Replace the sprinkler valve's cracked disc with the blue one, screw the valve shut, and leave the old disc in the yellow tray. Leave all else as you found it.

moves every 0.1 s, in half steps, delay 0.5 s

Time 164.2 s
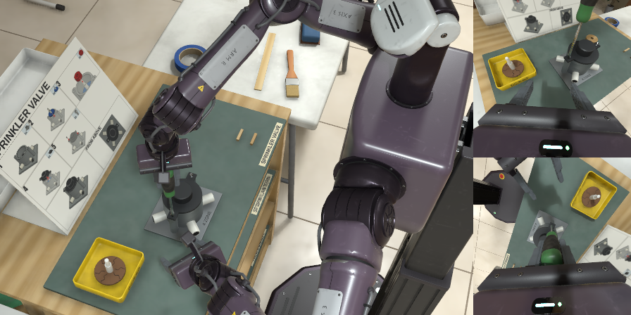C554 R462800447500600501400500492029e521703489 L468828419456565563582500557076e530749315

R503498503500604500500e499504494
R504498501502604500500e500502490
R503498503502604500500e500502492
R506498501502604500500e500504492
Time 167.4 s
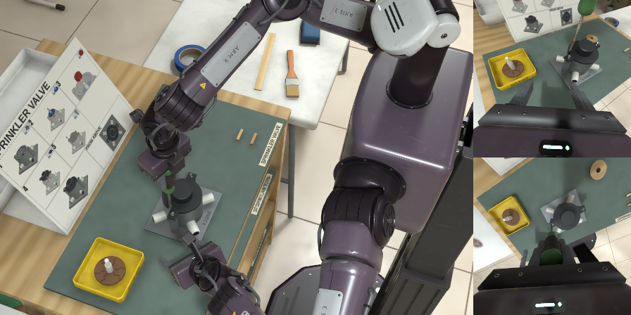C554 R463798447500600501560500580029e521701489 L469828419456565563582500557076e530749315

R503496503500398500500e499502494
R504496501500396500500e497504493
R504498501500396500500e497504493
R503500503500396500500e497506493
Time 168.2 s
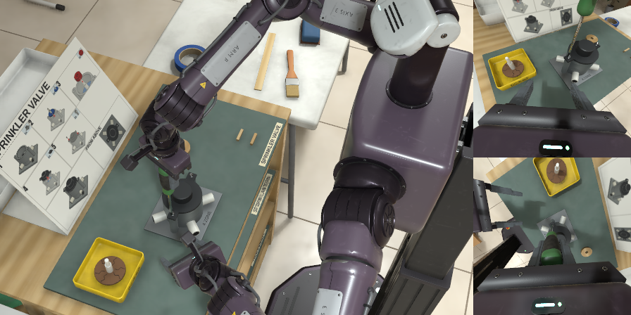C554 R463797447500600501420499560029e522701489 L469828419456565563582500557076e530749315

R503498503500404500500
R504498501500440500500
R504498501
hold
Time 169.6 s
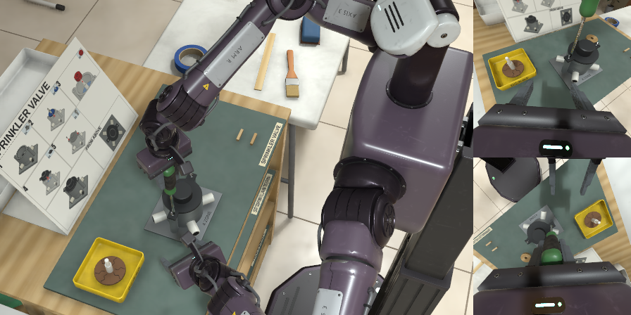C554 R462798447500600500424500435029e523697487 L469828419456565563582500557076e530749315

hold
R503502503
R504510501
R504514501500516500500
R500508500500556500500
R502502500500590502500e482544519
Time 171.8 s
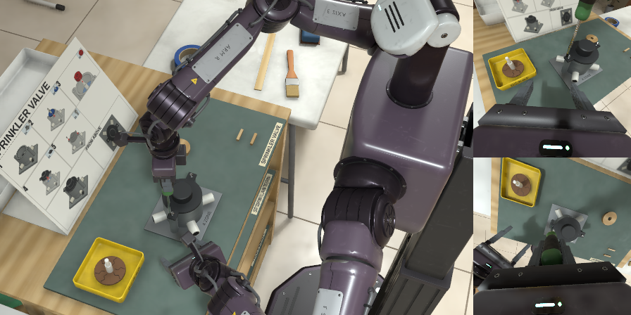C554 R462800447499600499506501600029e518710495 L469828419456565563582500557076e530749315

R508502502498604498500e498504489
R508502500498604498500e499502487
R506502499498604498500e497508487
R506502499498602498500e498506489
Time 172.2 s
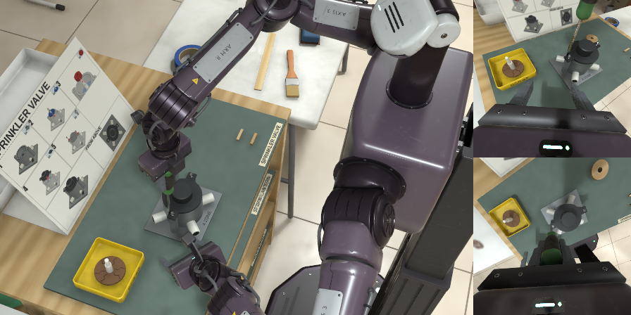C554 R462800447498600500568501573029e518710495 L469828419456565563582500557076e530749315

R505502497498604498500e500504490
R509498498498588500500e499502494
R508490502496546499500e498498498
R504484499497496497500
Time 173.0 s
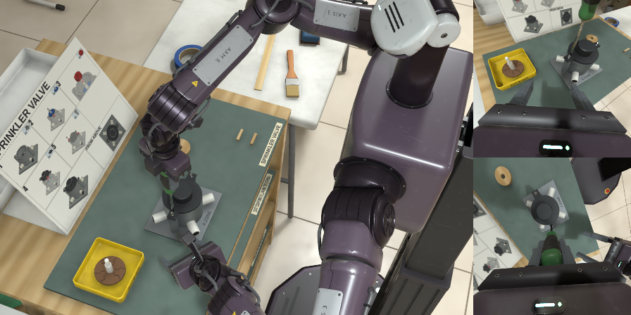C554 R462800448499600502574502432029e518710493 L469828419456565563582500557076e530749315

R503498503500398500500
R503498503500398500500
R504496501500398500500e505488487
R504498501500396500500e502498492
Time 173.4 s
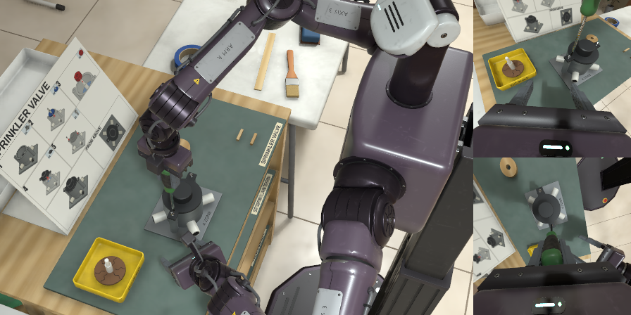C554 R463798447500600500589500453029e519707493 L469828419456565563582500557076e530749315

R502498500500396500500e501502496
R502498500500398500500e501500494
R504498501500398500500e499502496
R503498503500396500500e498504498
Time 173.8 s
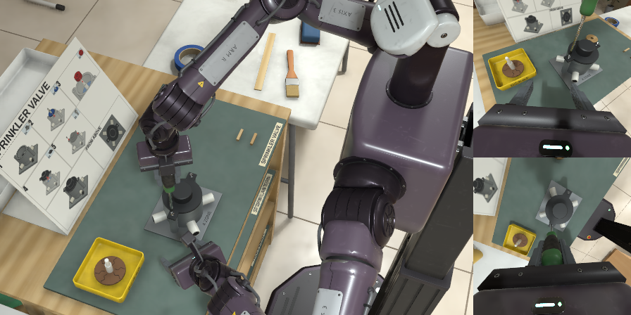C554 R463798447500600500596500529029e521702490 L469828419456565563582500557076e530749315

R503498503500396500500e498504498
R503498503500396500500e498506498
R504498501500396500500e499504496
R504498501500398500500e499502494
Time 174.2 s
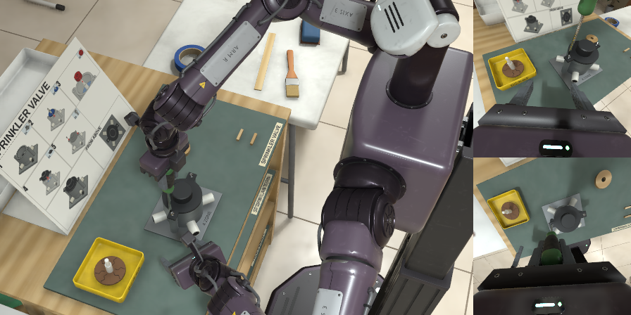C554 R462798447500600500547500588029e522701490 L469828419456565563582500557076e530749315

R504498501500398500500e499502494
R504498501500396500500e499504496
R503498503500396500500e499502494
R503498503500398500500e497504493
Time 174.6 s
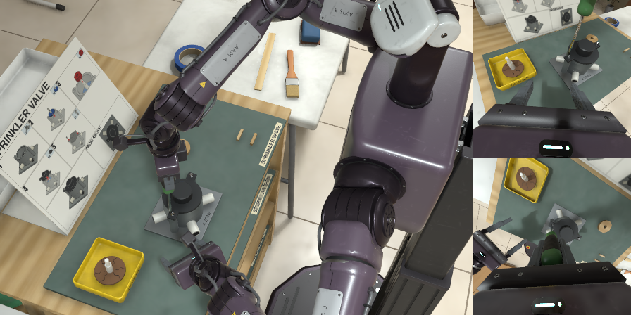C554 R463798447500600501480499598029e521701490 L469828419456565563582500557076e530749315

R503498503500398500500e497504493
R503498503500396500500e497504493
R503498503500396500500
R504500501500414500500
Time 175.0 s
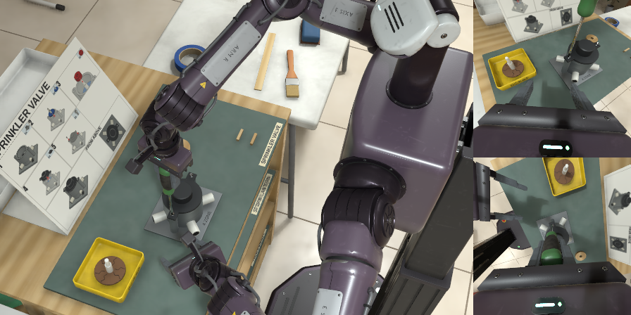C554 R463798447500600501412499547029e522701490 L469828419456565563582500557076e530749315

R506508501500454500500
R504514501500502500500
R502508500500554500500
R500500502500590500500
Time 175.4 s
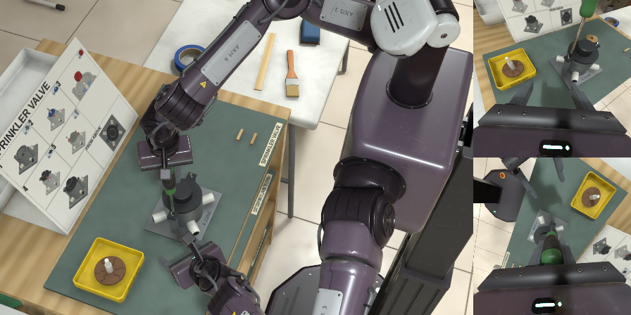C554 R463798448500600500404500471029e522700490 L469828419456565563582500557076e530749315

R502500502500602500500
R503500503500604502500
R503500503500604502500
R503500503500602502500
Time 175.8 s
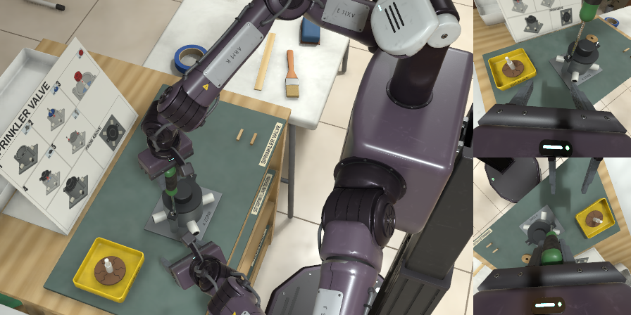C554 R463800447500600500421500439029e522699489 L469828419456565563582500557076e530749315

R503500503500602502500
R503500505500604502500e492520498
R501500504500604500500e497510495
R502500502502604500500e498506489
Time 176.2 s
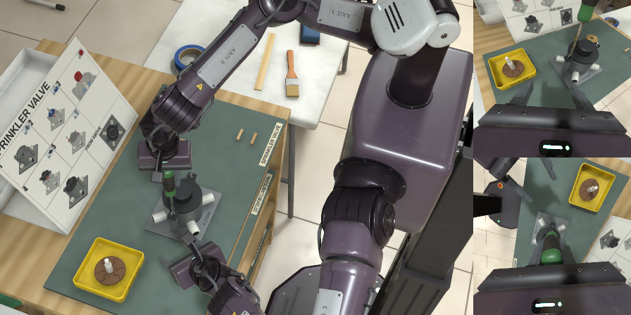C554 R463800447501600501400501497029e520705491 L469828419456565563582500557076e530749315

R502500502504602501500e499504487
R501500504504602501500e499500485
R505500503504604501500e500500490
R507500504502604500500e497506487
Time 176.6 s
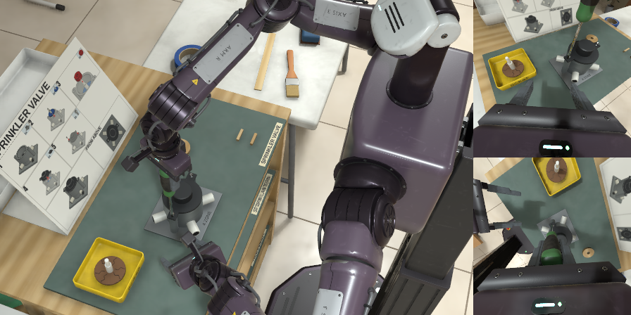C554 R463800447500600499435501576029e518710494 L469828419456565563582500557076e530749315

R507500504502602498500e499502485
R507500504500602498500e499498485
R508500500500604498500e497506485
R506500501501604496500e499506485
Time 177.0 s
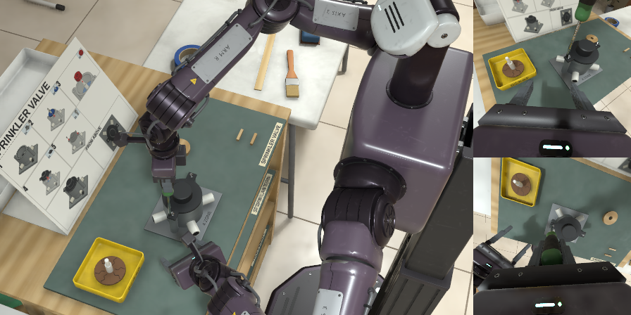C554 R462800447500600499507501600029e518711494 L468828419456565563582500557076e530749315

R505500503499602496500e499502485
R508502502498602498500e498504489
R506502501498604498500e498508491
R506502499498604498500e498506489
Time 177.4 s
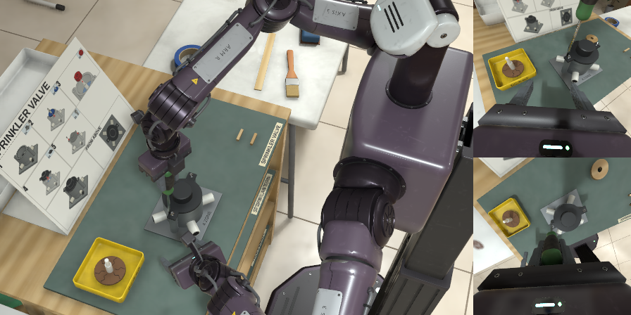C554 R462800447498600500575501566029e518710495 L468828419456565563582500557076e530749315

R504502499498604498500e498506489
R508502500498586500500e498498489
R506502499498546500500
hold
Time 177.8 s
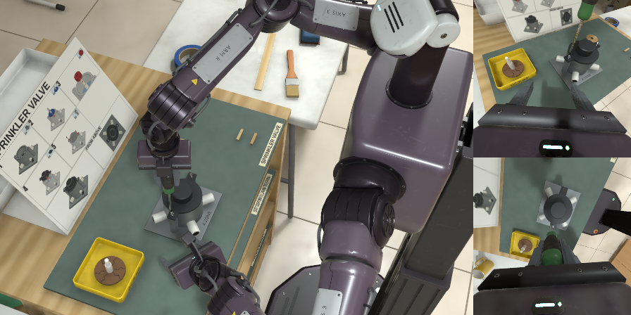C554 R462800448499600501600501493029e518710494 L469828419456565563582500557076e530749315

R502502498498502498500
hold
hold
R504492499
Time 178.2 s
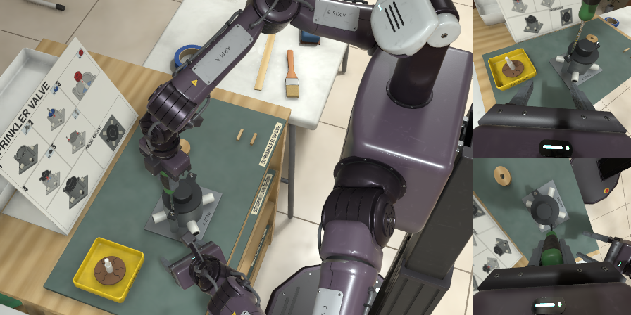C554 R462800448499600501569501428029e518710494 L469828419456565563582500557076e530749315

R506484499498490500500
R502486500498456500500
R502494498500418500500
R504496501500400500500
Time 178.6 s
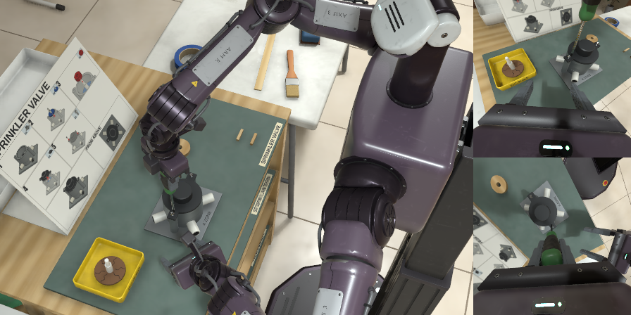C554 R462800448500600501564501423029e518710493 L469828419456565563582500557076e530749315

R504496501500396500500e512470484
R505498503500396502500
R503498503500398500500e506486489
R503498503500398500500e500498492
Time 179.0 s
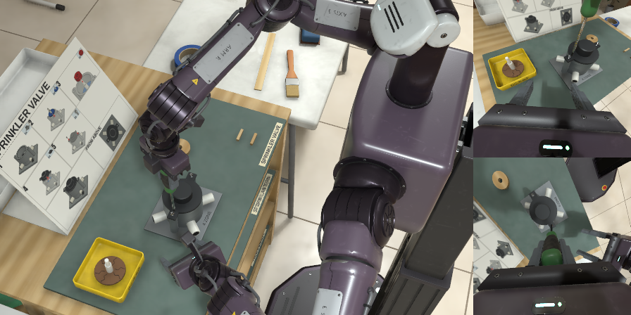C554 R462798447500600501574500433029e519708493 L468828419456565563582500557076e530749315

R503498503500398500500e499502496
R503498503500396500500e499502496
R504498501500396500500e499502494
R504498501500398500500e499502494
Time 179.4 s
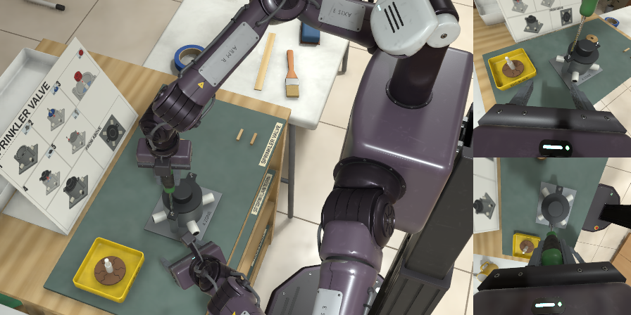C554 R463798447500600501600500505029e521702490 L469828419456565563582500557076e530749315

R504498501500398500500e499504496
R503498503500396500500e497506495
R503498503500396500500e499502494
R504498501500396500500e499502494
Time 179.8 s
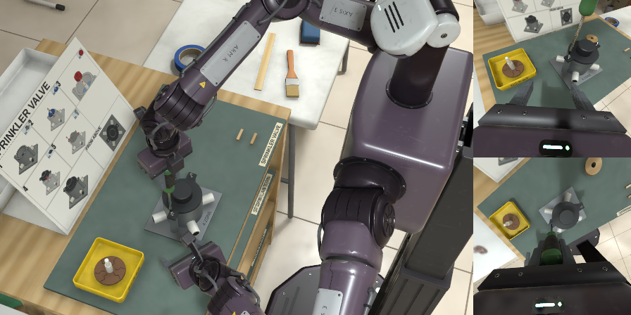C554 R463798447500600501575500566029e521701490 L468828419456565563582500557076e530749315

R504498501500396500500e497504493
R504498501500398500500e497506495
R503498503500398500500e499502494
R503498503500396500500e497504493
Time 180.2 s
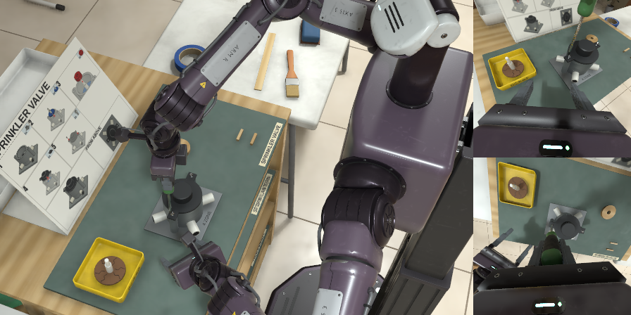C554 R463798447500600501506499600029e521701490 L469828419456565563582500557076e530749315

R503498503500396500500e497504493
R504498501500398500500e500500492
R504498501500396500500e498504491
R502496502500396500500
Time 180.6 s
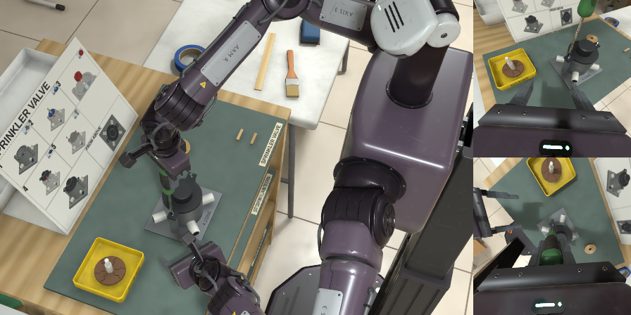C554 R463798447500600501427499568029e521701490 L469828419456565563582500557076e530749315

R503498503500404500500
R503506503500440500500
R504514501500486500500
R504512501500542500500
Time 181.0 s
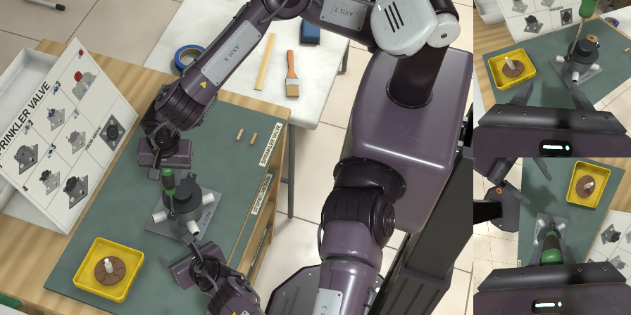C554 R463798447500600500400500496029e522700490 L469828419456565563582500557076e530749315

R502504502500584500500
R500502500500600500500
R504502501500604502500
R503502503500606502500
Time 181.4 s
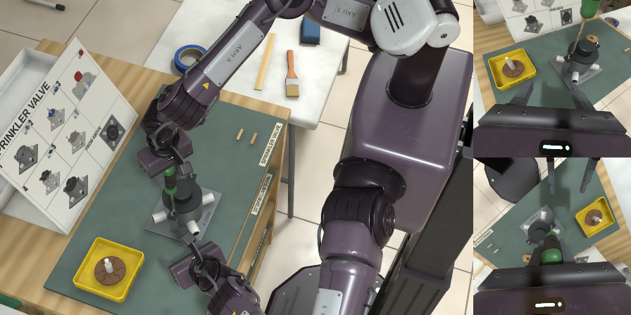C554 R463799448499600500423500436029e523698488 L469828419456565563582500557076e530749315

R502502502500606502500
R502502502500606502500
R501502504500606502500
R503502505500606502500e495516503
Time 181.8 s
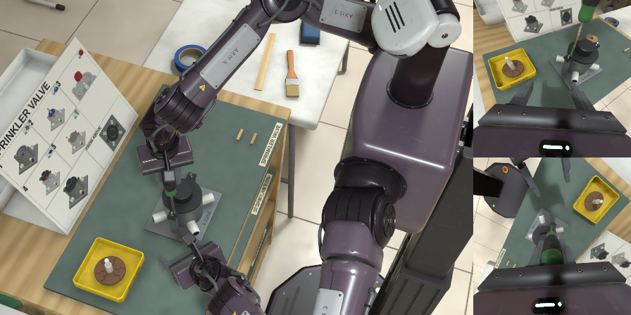C554 R463800447500600501402501481029e521703489 L469828419456565563582500557076e530749315

R503502503502604502500e499506496
R501502504502604500500e500502492
R501502504502606500500e498504489
R503502507502606500500e498504491
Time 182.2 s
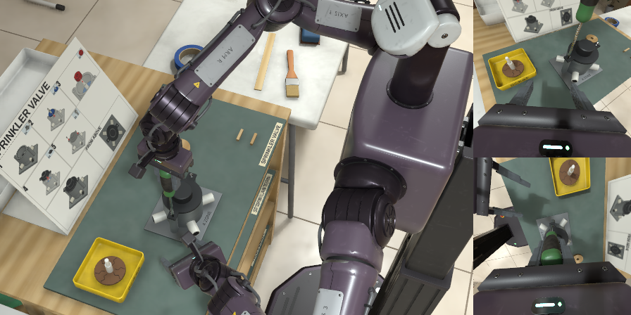C554 R463800447500600501417500556029e519709493 L469828419456565563582500557076e530749315

R503502505504604501500e500504492
R507502504504604501500e499502487
R507502506502604498500e497508487
R507502508500604498500e497506487
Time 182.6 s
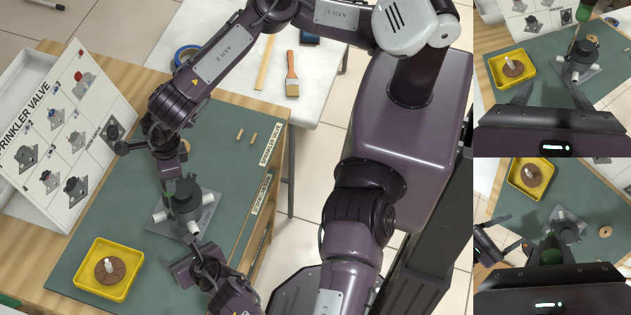C554 R463800447500600499481501598029e518710494 L469828419456565563582500557076e530749315

R505502503503604497500e500502482
R510502502500604498500e497500483
R510502502500604498500e498504489
R507502504499604496500e497508487
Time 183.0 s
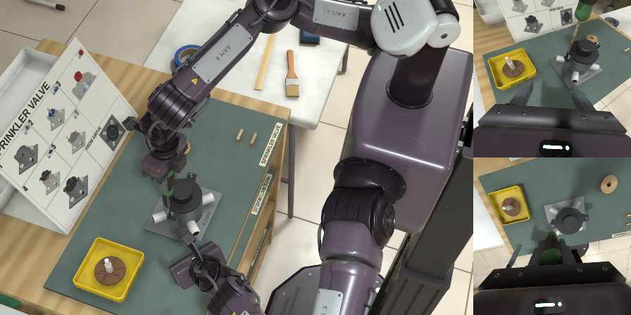C554 R462800447499600499548501588029e518710495 L468828419456565563582500557076e530749315

R506502501499604496500e499504485
R508502500498604498500e498508491
R508502500498596498500e498508491
R504502499498560498500e500504492
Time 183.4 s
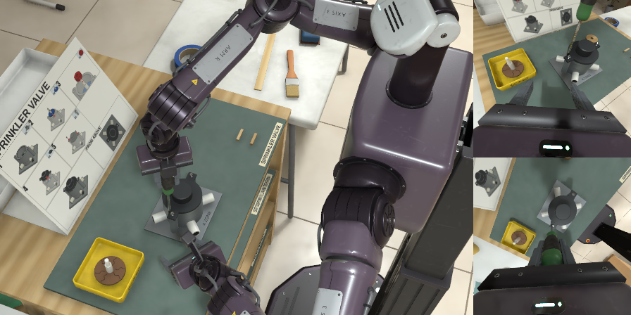C554 R462800447498600500598502519029e518710494 L468828419456565563582500557076e530749315

hold
R507502497498504500500
hold
R506502499
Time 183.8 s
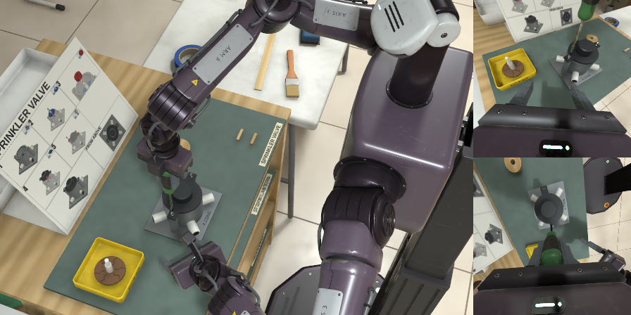C554 R462800448499600501582502443029e518710494 L469828419456565563582500557076e530749315

R504500501497498497500
R504494501
R506486499498492500500
R506486499500456502500
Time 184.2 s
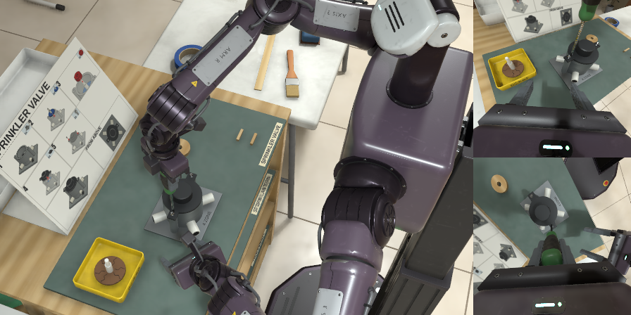C554 R462800448499600502564502423029e518710493 L469828419456565563582500557076e530749315

R502492500500416500500
R503496503500400500500e507474479
R502496502500398500500
R504498501500398500500
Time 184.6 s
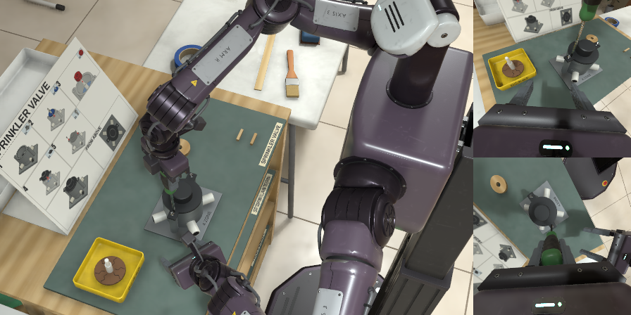C554 R463800448500600501564500424029e518710493 L468828419456565563582500557076e530749315

R504498501500398500500
R503498503500396500500e504490489
R503498503500396500500e499500494
R504498501500398500500e499504496
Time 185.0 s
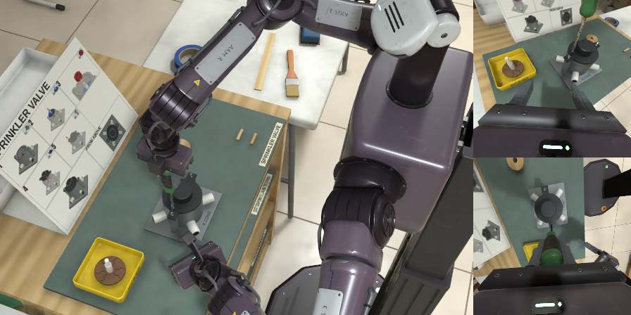C554 R463798447500600501590500457029e520706492 L469828419456565563582500557076e530749315

R504498501500398500500e499504496
R504498501500396500500e499504496
R504498501500396500500e497504495
R503498503500398500500e499502496
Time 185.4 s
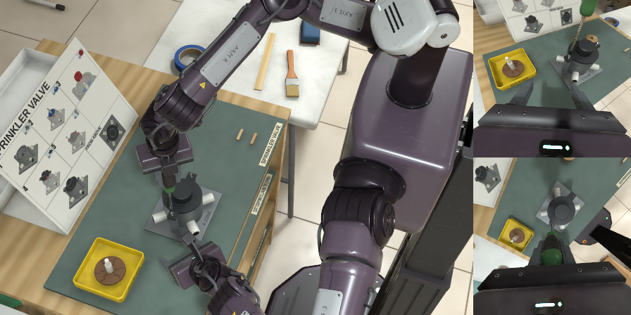C554 R463798447500600501594500533029e521701490 L469828419456565563582500557076e530749315

R503498503500398500500e499502494
R503498503500396500500e499502494
R504498501500400500500e497506495
R504498501500426500500
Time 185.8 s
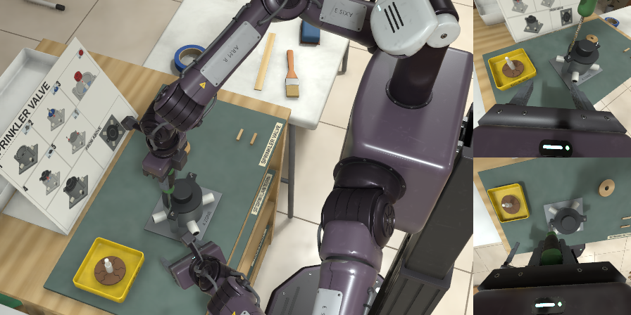C554 R463798447500600501534499594029e521701490 L468828419456565563582500557076e530749315

R504498501500452500500
R503498503500464500500e499504496
R504498501500466500500
R504498501500466500500e497508495
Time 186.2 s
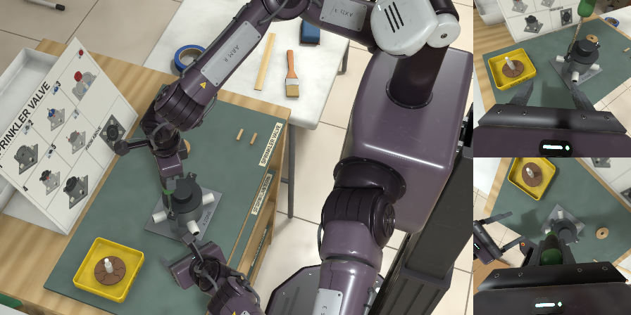C554 R463798447500600501467499594029e521701490 L469828419456565563582500557076e530749315

R502498502500466500500
R502498502500466500500e497510497
R504498501500466500500
R504498501500468500500
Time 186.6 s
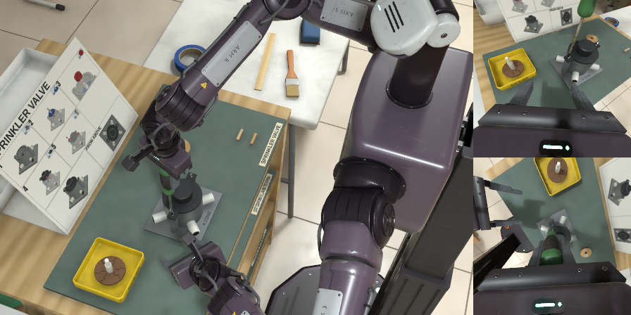C554 R463798447500600501423499564029e522700490 L469828419456565563582500557076e530749315

R503498503500468500500e499502496
R504498501500466500500
R504498501500460500500e499504496
R503498503500436500500e499504496
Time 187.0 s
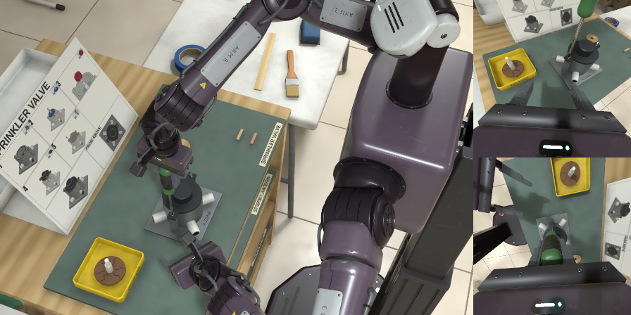C554 R463798447500600501409499541029e521701490 L469828419456565563582500557076e530749315

R503498503500412500500e497506497
R503498503500400500500
R504500501500404500500
R504506501500440500500
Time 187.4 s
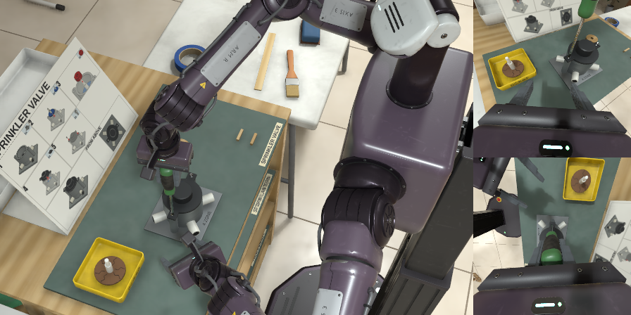C554 R463798447500600501401500517029e522701490 L469828419456565563582500557076e530749315

R504512501500488500500
R502510500500544500500
R500502502500588500500
R503502505498608502500
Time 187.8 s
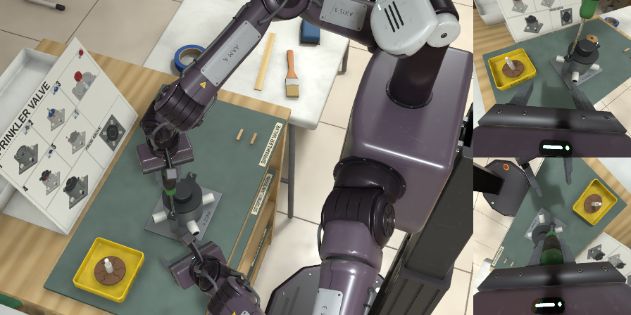C554 R463798447500600500409500458029e522700490 L468828419456565563582500557076e530749315

R504502501500606502500
R504502501500580502500
R503502503500552502500
R500504502500540500500
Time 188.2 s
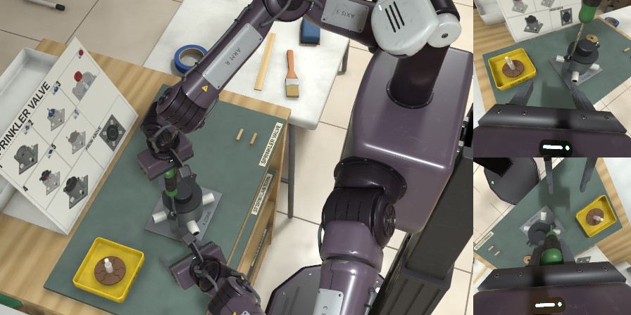C554 R463800447500600501420500441029e522700488 L469828419456565563582500557076e530749315

R502502502500538500500
R503502503500538502500
R503504505500538502500
R503504505500536502500
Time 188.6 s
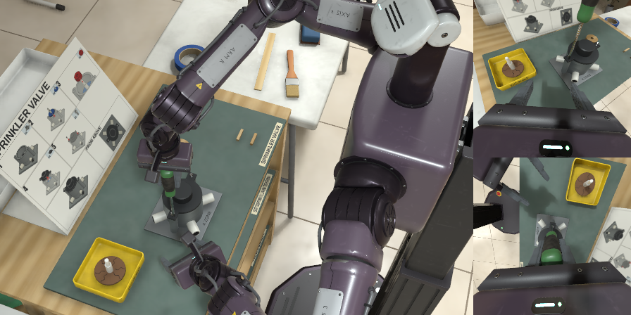C554 R463800447500600501401500516029e520706491 L469828419456565563582500557076e530749315

R502502500502536500500
R502502502502538500500
R503504503502538502500
R503504505500538502500
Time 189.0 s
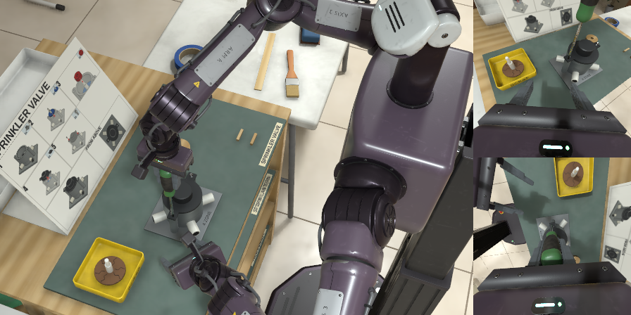C554 R463800447500600500410500544029e519708493 L469828419456565563582500557076e530749315

R502502502502542500500e499508494
R502502502502568500500e500502490
R503504503502596502500e500498492
R503504505502608502500e499500494
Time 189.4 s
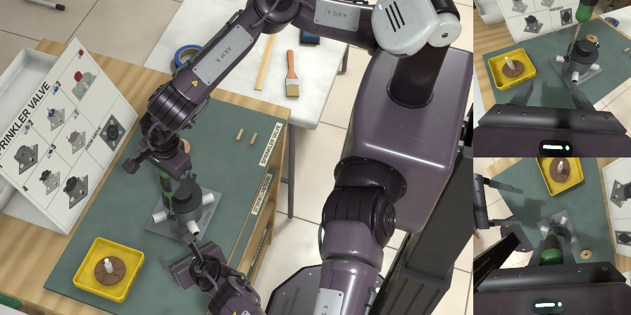C554 R463800447501600500426500567029e518710493 L469828419456565563582500557076e530749315

R503504505502610500500e499504494
R503504507502612500500e498506491
R505504507502612500500e498502489
R505504505502612498500e499502485
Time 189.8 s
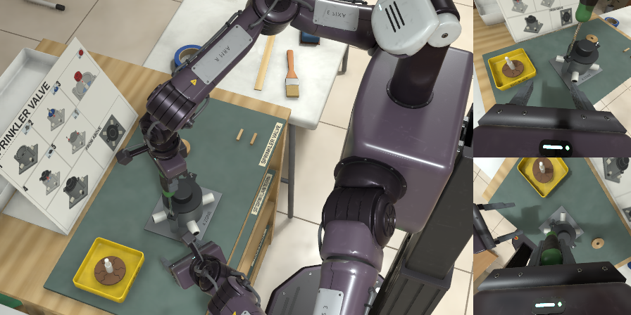C554 R463800447500600500455500590029e518711494 L469828419456565563582500557076e530749315

R507504506502608498500e496508483
R507504508503596497500e497504483
R507504506501580496500e497504483
R507504504501574496500e499500484
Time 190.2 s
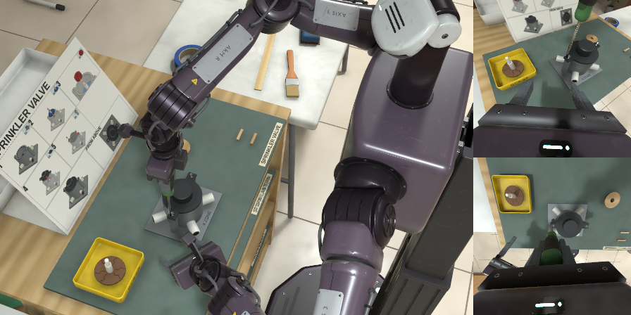C554 R462800447499600499535501594029e518711495 L469828419456565563582500557076e530749315

R510504502500572498500
R508504502501572496500e498508489
R508504500501574496500e497510485
R510504500501574496500e499506487
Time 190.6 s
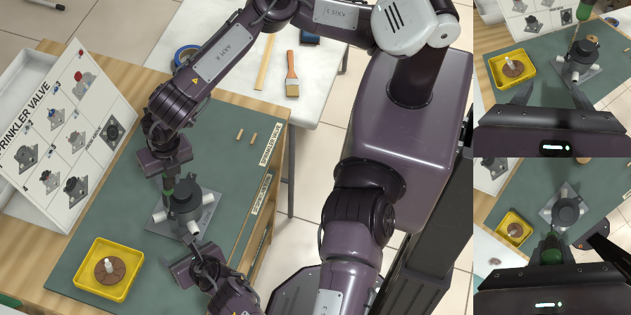C554 R462800447498600499588502548029e518710495 L469828419456565563582500557076e530749315

R510504500498572498500e498506491
R508504502497572495500e498508491
R508504502497568495500e498506491
R511504498498542498500
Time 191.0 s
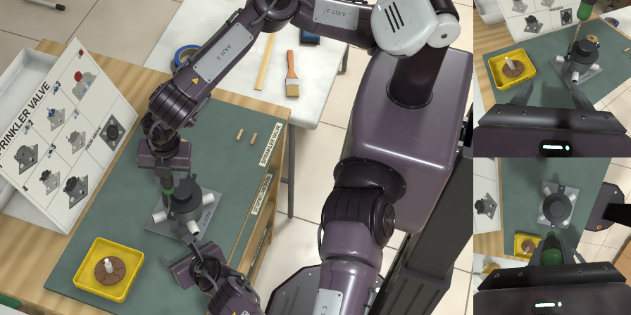C554 R462800447498600500599502487029e518710495 L469828419456565563582500557076e530749315

R509504498498514498500
hold
hold
R506504499497528497500e499506496
